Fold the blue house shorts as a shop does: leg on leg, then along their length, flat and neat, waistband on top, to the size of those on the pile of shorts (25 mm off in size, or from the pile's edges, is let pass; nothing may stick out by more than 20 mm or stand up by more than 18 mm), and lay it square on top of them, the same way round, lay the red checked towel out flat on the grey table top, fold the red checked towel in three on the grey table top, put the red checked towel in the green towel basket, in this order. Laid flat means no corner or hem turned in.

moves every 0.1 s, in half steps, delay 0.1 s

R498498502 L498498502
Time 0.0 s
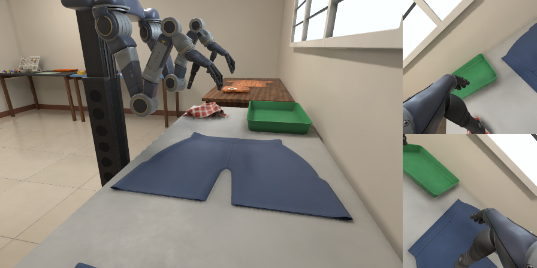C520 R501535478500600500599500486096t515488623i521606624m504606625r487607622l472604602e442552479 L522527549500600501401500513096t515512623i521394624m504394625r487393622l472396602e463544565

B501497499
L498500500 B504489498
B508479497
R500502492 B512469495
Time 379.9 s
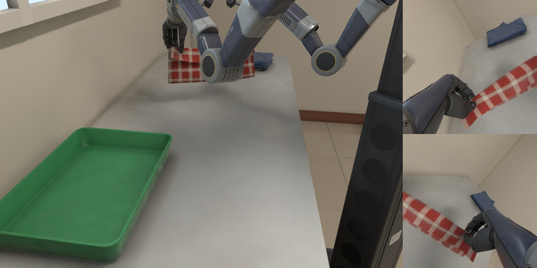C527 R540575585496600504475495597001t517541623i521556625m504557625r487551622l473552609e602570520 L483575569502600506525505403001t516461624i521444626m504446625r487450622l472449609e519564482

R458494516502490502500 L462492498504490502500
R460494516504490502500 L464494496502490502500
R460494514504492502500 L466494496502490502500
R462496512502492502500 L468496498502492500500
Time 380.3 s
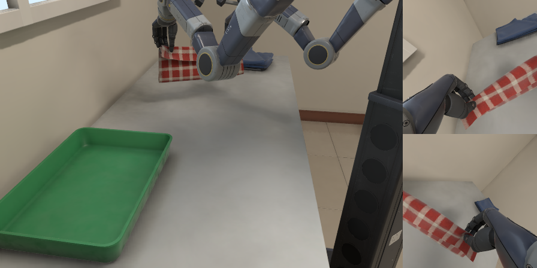C527 R530574589495600506468493594001t517541623i521556625m504557625r487551622l473552609e597566523 L475574569501600508533507406001t516461624i521444626m504446625r487450622l472449609e516562482

R466496512502492502500 L470496498502492500500
R468496512502494502500 L474498496502492502500
R472498508502494502500 L478498496502494502500
R486498504 L488496498
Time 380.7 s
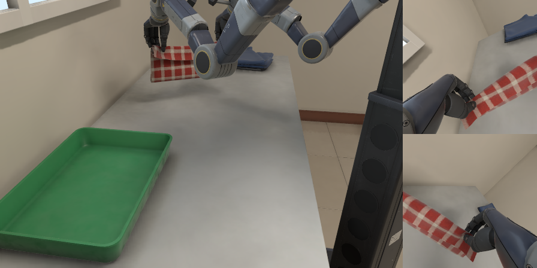C527 R522573591494600507463492592001t517541623i521556625m504557625r487551622l473552609e593562526 L468574568500600509537509408001t516461624i521444626m504446625r487450622l472449609e515561482

hold
hold
hold
hold
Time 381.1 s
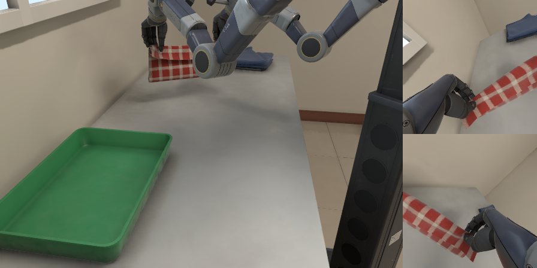C527 R521573592493600507462491592001t517541623i521556625m504557625r487551622l473552609e593562526 L467573568500600509538509408001t516461624i521444626m504446625r487450622l472449609e514561482

hold
L504498500
R504498500
hold
hold
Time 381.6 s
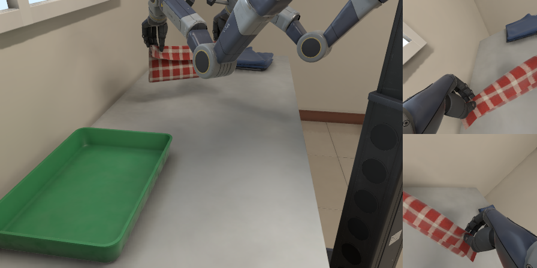C527 R521573592493600507462491592001t517541623i521557625m504557625r487551622l473552609e593562526 L468573569500600509538509408001t516461624i521444626m504446625r487450622l472449609e514561483

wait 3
B500500504
B500500512
B500500521
B500500530
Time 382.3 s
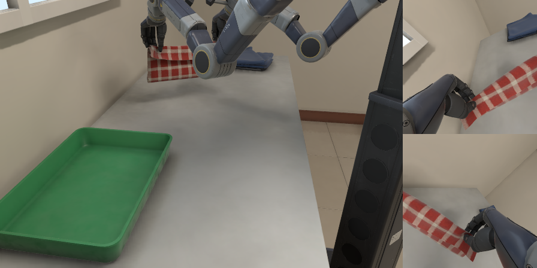C527 R518573590493600507460491591001t517541623i521557625m504557625r487551622l473552609e591562525 L465573565499600509540509409001t516461624i521444626m504446625r487450622l472449609e514561479

B500500539
B500500547
B500500555
B500500562
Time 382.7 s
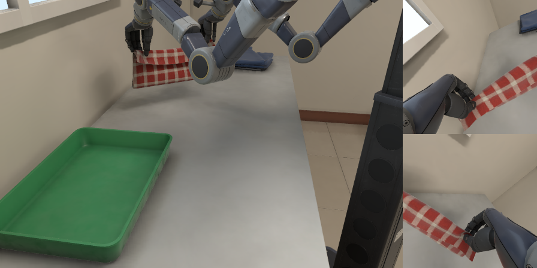C527 R502573577492600506449491585001t517541623i521557625m504557625r487551622l473552609e582562523 L452573546498600509551509415001t516461624i521444626m504446625r487449622l472449609e512561466

B500500567
B500500571
B500500575
B500500578
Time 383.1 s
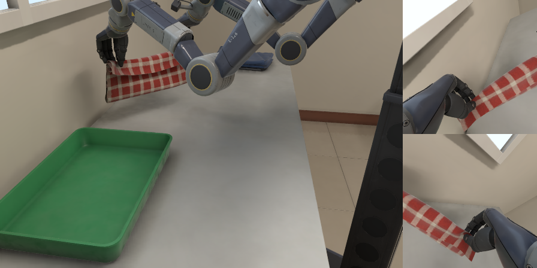C527 R479573553491600504432491573001t517541623i521557625m504557625r487551622l473552609e568562516 L437573512496600509568509427001t515461624i521444626m504446625r487449622l472449609e512561445

B500500579
L504498500 B500500578
B500500577
B500500575
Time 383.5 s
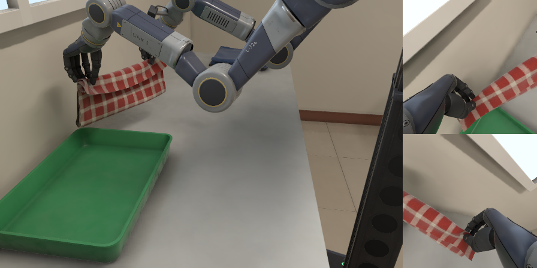C527 R460573519491600502416491554001t518541623i521557625m504557625r487551622l473552609e555562505 L429573469494600508584509446001t515460624i521444626m504446625r487449622l472449609e518561423

B500500572
B500500567
B500500562
B500500555
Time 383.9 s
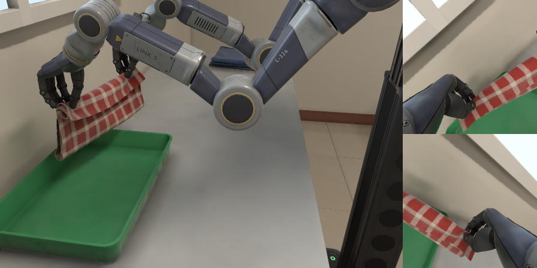C527 R450573486490600500406491534001t518541623i521557625m504557625r487551622l473552609e547562494 L431573431493600506594509466001t515460624i521444626m504446625r487449622l472449609e528561406

B500500548
B500500540
B500500531
B500500521
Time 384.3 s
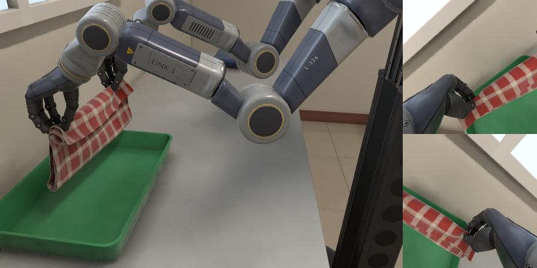C527 R448573464491600498403491521001t518541623i521557625m504556625r487551622l473552609e543562486 L437573407492600505597509479001t515460624i521444626m504445625r487449622l472449609e535561396

B500500512
hold
hold
B500500500
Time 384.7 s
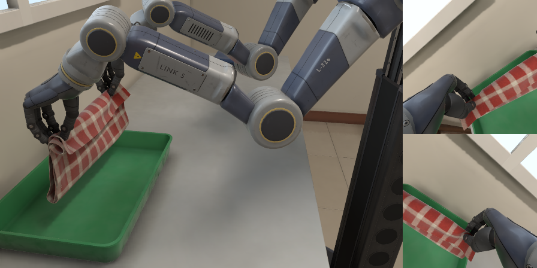C527 R448573459491600498402491518001t518541623i521557625m504556625r487551622l473552609e542562485 L439573402492600505598509482001t514460624i521444626m504445625r487449622l472449609e536561395

hold
hold
hold
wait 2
R494500504500500502500 L494500502500500502500
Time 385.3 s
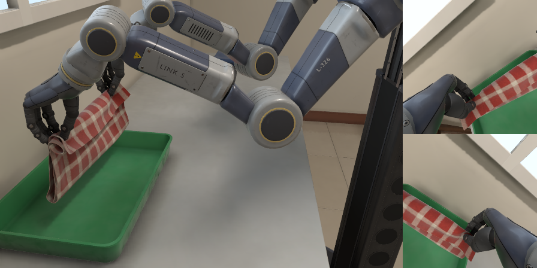C527 R448573459491600498402491518001t518541623i521557625m504556625r487551622l473552609e542562485 L439573402492600505598509482001t514460624i521444626m504445625r487449622l472449609e537561395

R486502506 L484500504
R482502506502500504500 L480500506500500504500
R480502506502500506500 L480504504502500506500
R480504504500500506500 L478504504502500506500
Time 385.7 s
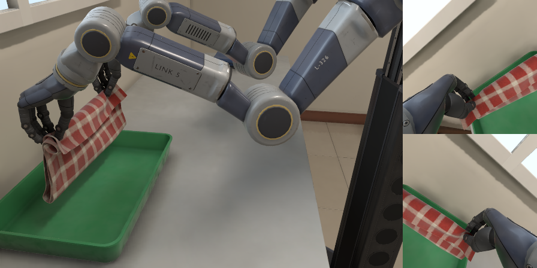C527 R444574460488599499402489518001t518541623i521557625m504556625r487551622l473552609e541561485 L435574402490599505598511482001t514460624i521444626m504445625r487449622l472449609e535560395

R478506504500500506500 L478504506500500506500
R478508506500500506500 L478506506500500506500
R478508506500500506500 L476508506500500506500
R478510506502502506500 L476508506502500506500
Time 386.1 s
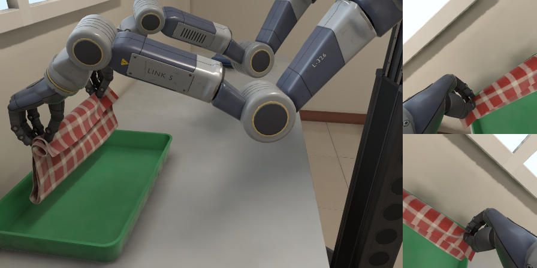C527 R439576461484599499403485518000t518541623i521557625m504556625r487551622l473552609e539560486 L429576403486599506597515482001t514460624i521444626m504445625r487449622l472449609e533558396

R478510506502502506500 L478510506502500506500
R478512504500500506500 L478512504500500506500
R478514504500500506500 L478514504500500506500
R480516506500500506500 L480514504502500506500
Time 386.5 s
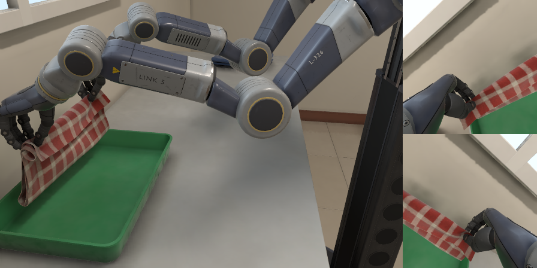C527 R433579462481598500404481518000t518541623i521557625m504556625r487551622l473552609e537559486 L423579404482598507597519482001t514460624i521444626m504445625r487449622l472449609e531556396

R482516506500500506500 L480516504500500506500
R482520506502500506500 L480520504500500506500
R480524506502500506500 L482524506502500506500
R480528504500500506500 L482528506502500506500
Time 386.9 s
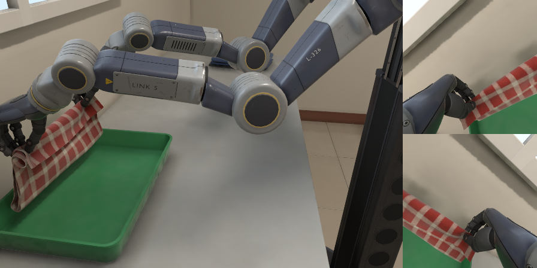C527 R428584462477597501404477518000t518541623i521557625m504556625r487551622l473552609e536558487 L418584404478597508596523482001t514460624i521444626m504445625r487449622l472449609e530555397

R484530504500500506500 L482530504500498506500
R486530504 L486530502500498506500
R490530504500500504500 L492528502500500506500
R496528502 L498528502
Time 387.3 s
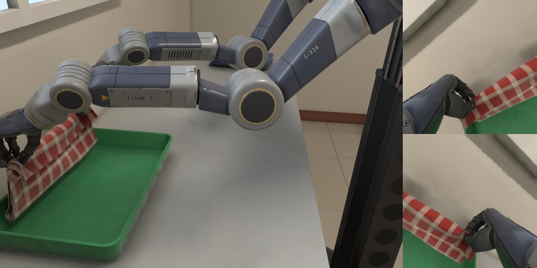C527 R423591463473596501405474518000t518541623i521557625m504556625r487551622l473552609e535558488 L414591405475596508595527482001t514460624i521444626m504445625r487449622l472449609e529554398

R504528502 L502526502
R508524502 L508524500
R510522500 L512522500
R514520500 L514520500
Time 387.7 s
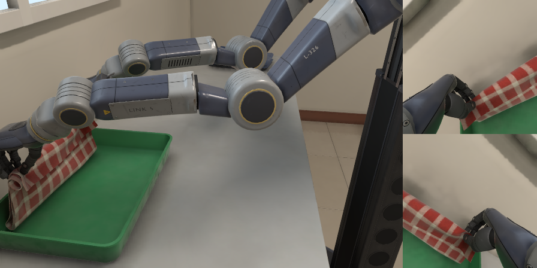C527 R423597463473596501405473518000t518541623i521557625m504556625r487551622l473552609e536559489 L414597405474596508594527482001t514460624i521444626m504445625r487449622l472449609e530555398

R518520498 L518518498
R524518498500500498500 L524516498500500498500
R528514498500500494500 L528514498498500494500
R532514498498500492500 L532514496498500492500
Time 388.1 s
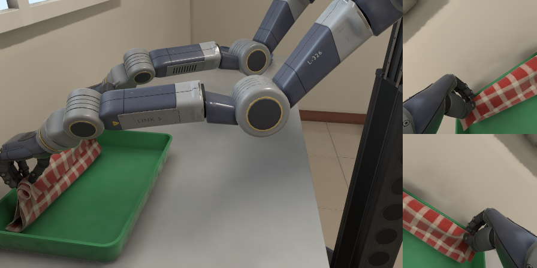C527 R428602462474597501405474518000t518541623i521557625m504556625r487551622l473552609e539562489 L418601405475596508595526482001t514460624i521444626m504445625r487449622l472449609e533559398

R532514498498500492500 L532514496498500490500
R532516498498500490500 L530516498498500490500
R528516496498500490500 L528516498498500490500
R526520498498500490500 L528518498498500490500
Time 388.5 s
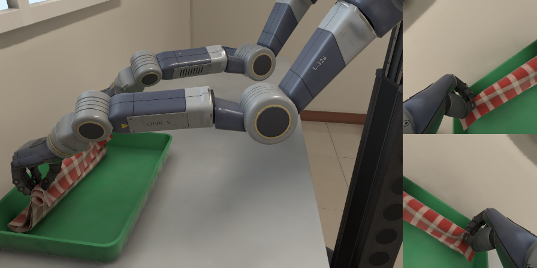C527 R434605462481598500404481518000t518541623i521557625m504556625r487551622l473552609e543564489 L424605404482598507596519482001t514460624i521444626m504445625r487449622l472449609e537562398

R524518498498500492500 L524518498498500492500
R524518498498500492500 L524518498498500492500
R522518498498500490500 L522516498498500490500
R520516498498500492500 L520516500498500492500
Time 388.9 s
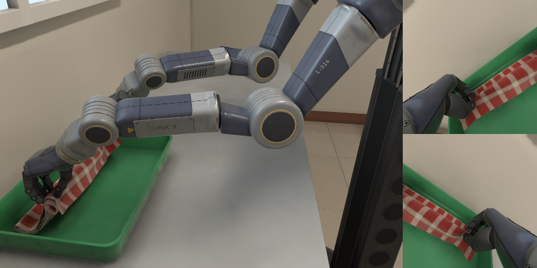C527 R440610461487599499403488519000t518541623i521557625m504556625r487551622l473552609e544566489 L430610403489599505598512482001t514460624i521444626m504445625r487449622l472449609e538563398

R518516498498500494500 L520516500498500494500
R518516500500498494500 L518516498500500494500
R518514500500498494500 L516514498500500494500
R516514500498500494500 L516514498498500494500
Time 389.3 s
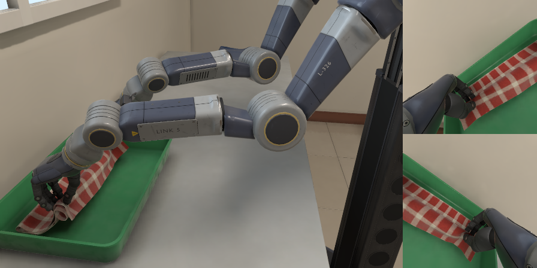C527 R443614460493600498402493518000t518541623i521557625m504556625r487551622l473552609e546566490 L434614402494600505598507482001t514460624i521444626m504445625r487449622l472449609e540564398

R514514500498500494500 L514514500498500494500
R512514500 L512512500
R512512500500500496500 L512510500500500496500
R512510500 L512510500500500496500
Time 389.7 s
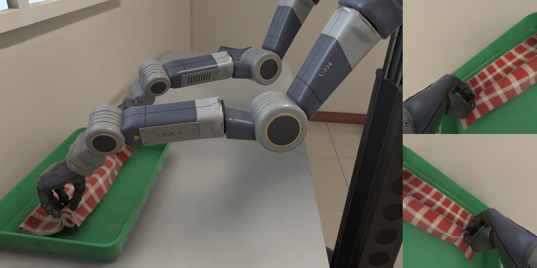C527 R446617460496600497402497518000t518541623i521557625m504556625r487551622l473552609e547567490 L436617402498600504598503481001t514461624i521444626m504445625r487449622l472449609e541565398

R510510500498500496500 L510510500498500496500
R508510500 L510510500
R506508500500500498500 L508508502500500498500
R506504500
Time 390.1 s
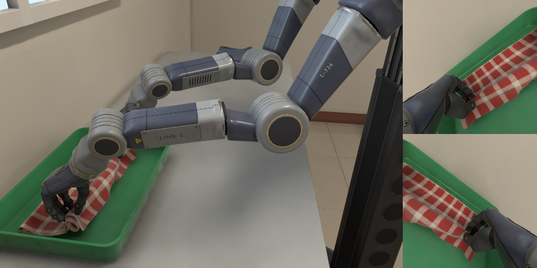C527 R448620459499600497402500518000t518541623i521557625m504556625r487551622l473552609e547567490 L438620402500600503598500481001t514461624i521444626m504445625r487449622l472449609e541565398

L504500500
hold
R502498502
hold
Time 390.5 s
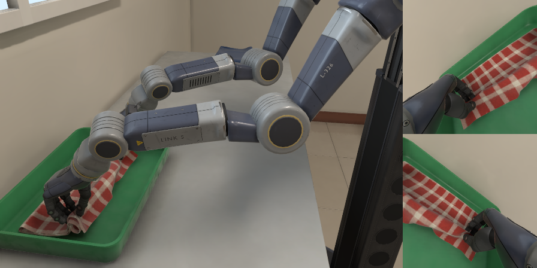C527 R448620459499600497402500518000t518541623i521557625m504556625r487551622l473552609e547567490 L439620401501600504598500481001t514461624i521444626m504445625r487449622l472449609e541565398

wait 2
R498498502498500496500 L498498502498500496500
R494498502498500494500 L494498504498500494500
R490500504498500492500 L490498504498500492500
R490502504498500492500 L490500502498500492500
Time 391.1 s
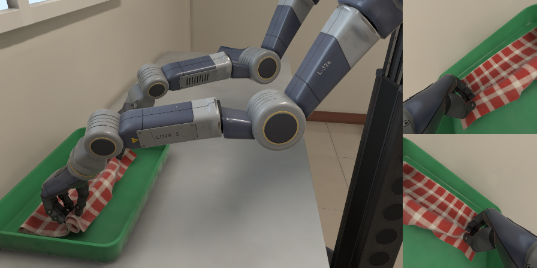C527 R447620460504600496402504518000t518541623i521557625m504556625r487551622l473552609e544565489 L437621402505600503598496481001t514461624i521444626m504445625r487449622l472449609e537562398

R490502504498500492500 L490502504498500492500
R492504504498500494500 L490504504498500494500
R494506504500500494500 L492504504498500494500
R494506502500500494500 L494506502
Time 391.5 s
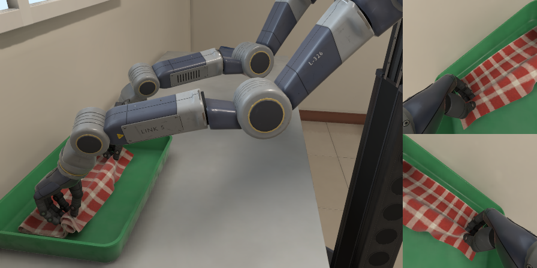C527 R445622460509599495402510518000t518541623i521557625m504556625r487551622l473552609e539561488 L435622402511599501598490481001t515461624i521444626m504445625r487449622l472449609e531556398

R496506502 L496506502500500496500
R498508502498500498500 L500506502
R500508502 L502504502
hold
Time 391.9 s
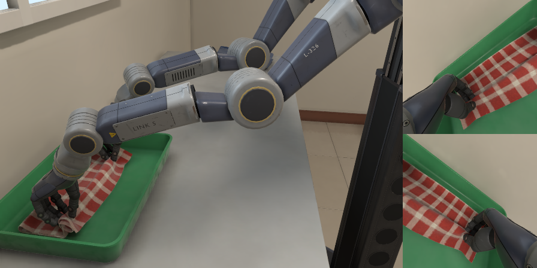C527 R443622460511599494402512518000t518541623i521557625m504556624r487551622l473552609e537559488 L434623402512599501598488481001t515461624i521444626m504445625r487449622l472449609e529553398

L504504500
hold
L504502500
hold
L506502500
R510502502502500502500 L510500500500500504500
R514502502502500506500 L512500498500500506500
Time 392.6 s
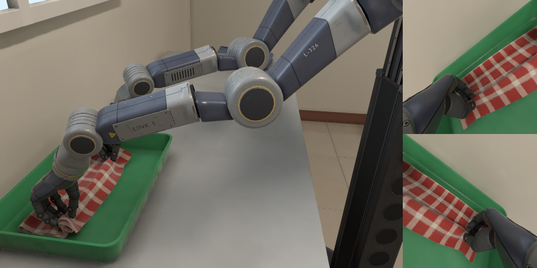C527 R443622460511599494402511518000t518541623i521557625m504556624r487551622l473552609e538560488 L434622402512599502598489481001t515461624i521444626m504445625r487449622l472449609e530555398

R516502500502500508500 L516500498500500508500
R516504500502500508500 L518500498502500508500
R516504500502500510500 L516502498502500508500
R516506500502500508500 L514504498500500508500
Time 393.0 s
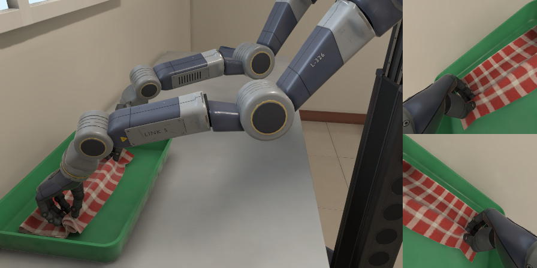C527 R445622460504600495402505518000t518541623i521557625m504556624r487551622l473552609e543564489 L436622402506600503598495481001t515461624i521444626m504445625r487449622l472449609e536561398

R516508500502500506500 L514506498500500508500
R512508500502500506500 L512506498502500506500
R508508500
hold
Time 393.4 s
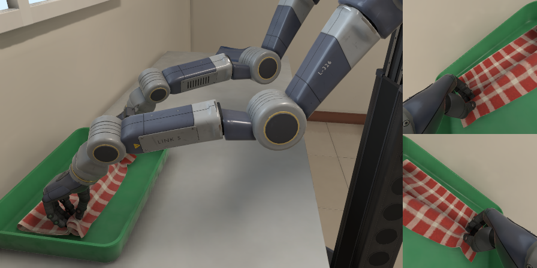C527 R447622459499600496402499518000t518541623i521557625m504556624r487551622l473552609e546567490 L438624402501600504598500481001t515460624i521444626m504445625r487449622l472449609e540564398

hold
hold
hold
R514506502i499485495 L512502500
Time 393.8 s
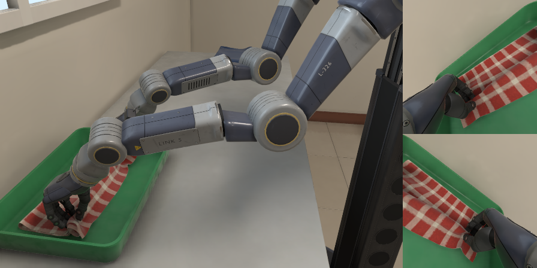C527 R447623459499600496402500518000t518541623i521557625m504556625r487551622l473552609e546567490 L438623402501600504598500481001t515460624i521444626m504445625r487449622l472449609e540564398

R522510500t499511495i499493497m500501499r500507501l498507502 L520506498t502486494i499507496m500499499r500495501l499493502
R526512498t497488500i499511500m500514501r500518501l497516503 L524508496t501510500i500488500m500484501r500485501l497482503
R528510500t497470501i499521500m500526501r499529501l499526501 L524504496t500528501i500475500m500473501r499468500l499471501
R526508500t498466502i500527500m500524501r501522499l501526499 L524502498t500533501i500477500m500475500r501472499l502472498
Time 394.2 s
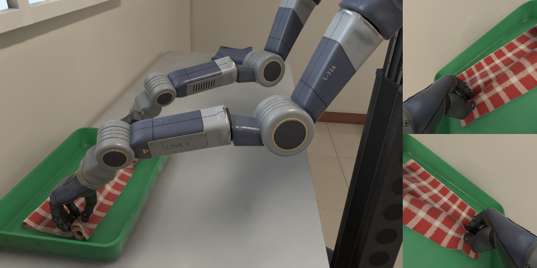C527 R452625459499600496402500518020t516532623i521566625m504568625r487568623l470568612e550569491 L442625401501600504598500481020t516468624i521434626m504432626r487434623l469432612e544568398

R522502498i500524499m500518500l502518498 L520500500t500524500i500481499r501483498
R516496500t500490500i500518498m500512499r501508499l502510498 L514496500m500494499r501494499l502491498
R508490500t500498499i500511498 L506488500t500502500i500496500
R502480500t500501500i500502500m500503500 L502480502
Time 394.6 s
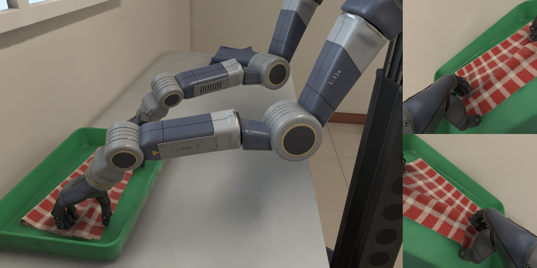C527 R455624459499600497402500518066t515508624i521592624m504588625r488583622l473586610e552571491 L445624401501600504598500481061t515491624i521416625m504416625r488416622l472413609e547569398

R502474500i500494501m500497500 L502474502
R502468502i500492501 L502468500
R502468502i500494501 L504468500
R502480500 L502478502
